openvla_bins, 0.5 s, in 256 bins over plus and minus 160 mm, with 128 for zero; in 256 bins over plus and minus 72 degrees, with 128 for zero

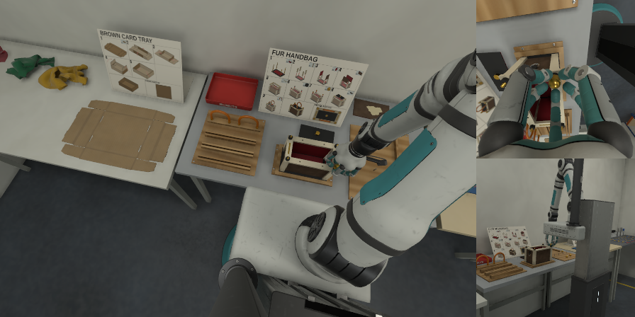R 383 31 837, 0 39 92, -96 26 -12, 27, tips 0 -22 147, 21 -7 146, 12 17 147, -13 18 146, -21 -7 147. Base. Camera 938, 0 -39 -92

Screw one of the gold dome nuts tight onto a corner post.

128 128 128 128 128 127 29 128 132 128 124 130 128 126 125 128 129 126 129 133 130 128 128 128 128
